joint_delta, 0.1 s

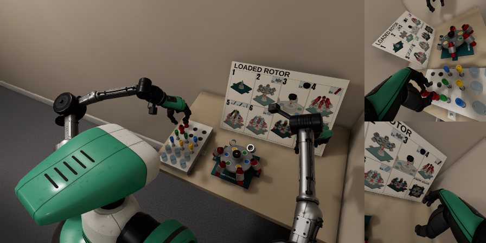R joints -9 126 43 88 99 -66 37, 647 -353 146, 0 -1 -100, 98 -20 0, 59, tips 15 10 124, 24 83 126, 6 84 125, -10 40 66, -21 39 59. L joints 135 57 -93 113 98 -63 18, 549 106 80, 0 -2 -100, -75 67 -1, 21, tips 15 -29 124, 24 -65 125, 6 -64 125, -10 -40 66, -21 -39 60. Torso joints 78. Base. Camera 86 -391 806, 47 49 -73, 62 -78 -12

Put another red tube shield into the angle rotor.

R501500500500500499500501t500500500i500500500m500500500r500500500l500500500 L488506490507485508493501t499500500i500500500m500500500r500500500l500500500 B500500500
